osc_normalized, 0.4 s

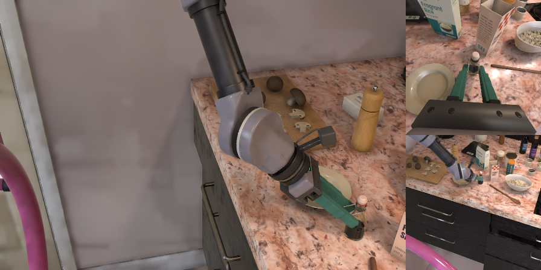R 130 -842 51, -8 -74 -66, -99 11 -1, 26. Camera -487 -574 673, 81 -1 -59, -2 -100 0

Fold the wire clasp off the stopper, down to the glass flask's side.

[-0.004, 0.002, 0.006, 0.000, 0.000, 0.000, -0.04]
